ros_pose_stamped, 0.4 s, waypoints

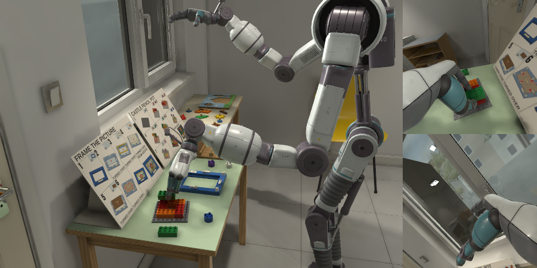R 822 -79 1348, 7 98 -21, 98 -3 19, 119, tips 21 -14 152, 30 130 154, 6 130 155. L 516 608 804, 28 18 -94, 44 -90 -4, 14, tips 22 -33 153, 23 -80 155, 9 -56 79. Camera -134 1556 1510, 44 -81 -38, -89 -46 -3
right_pose: {position: {x: 0.8225, y: -0.0788, z: 1.3476}, orientation: {x: -0.514, y: -0.584, z: -0.500, w: 0.381}}
right_gripper: {position: 0.1190}
right_thumb: {thumb_x: 0.0213, thumb_y: -0.0136, thumb_z: 0.1519}
right_index: {index_x: 0.0299, index_y: 0.1296, index_z: 0.1536}
right_middle: {middle_x: 0.0058, middle_y: 0.1302, middle_z: 0.1545}
left_pose: {position: {x: 0.5163, y: 0.6082, z: 0.8036}, orientation: {x: -0.962, y: -0.217, z: -0.157, w: 0.056}}
left_gripper: {position: 0.0142}
left_thumb: {thumb_x: 0.0221, thumb_y: -0.0334, thumb_z: 0.1530}
left_index: {index_x: 0.0231, index_y: -0.0797, index_z: 0.1549}
left_middle: {middle_x: 0.0090, middle_y: -0.0562, middle_z: 0.0787}

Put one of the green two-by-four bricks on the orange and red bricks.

right_pose: {position: {x: 0.8221, y: -0.0785, z: 1.3479}, orientation: {x: -0.514, y: -0.584, z: -0.500, w: 0.380}}
right_thumb: {thumb_x: 0.0212, thumb_y: -0.0135, thumb_z: 0.1519}
right_middle: {middle_x: 0.0057, middle_y: 0.1302, middle_z: 0.1545}
left_pose: {position: {x: 0.5143, y: 0.6092, z: 0.7936}, orientation: {x: -0.961, y: -0.221, z: -0.157, w: 0.057}}
left_gripper: {position: 0.0000}
left_thumb: {thumb_x: 0.0240, thumb_y: -0.0492, thumb_z: 0.1490}
left_index: {index_x: 0.0254, index_y: -0.0650, index_z: 0.1506}
left_middle: {middle_x: 0.0090, middle_y: -0.0563, middle_z: 0.0787}
